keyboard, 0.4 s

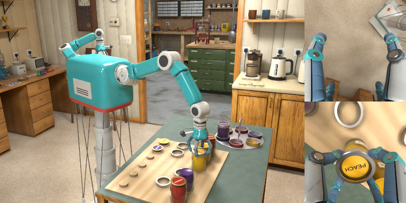R 210 694 1258, 0 100 0, 45 0 89, 64, tips 0 -38 122, 39 0 122, 0 39 123, -39 0 122. L -427 444 2353, 0 100 0, 72 0 -70, 126, tips 0 73 123, 73 0 123, 0 -73 123, -73 0 123. Base. Camera 1645, -1 33 95, 100 3 0

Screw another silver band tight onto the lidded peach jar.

R> f1 e43 x15
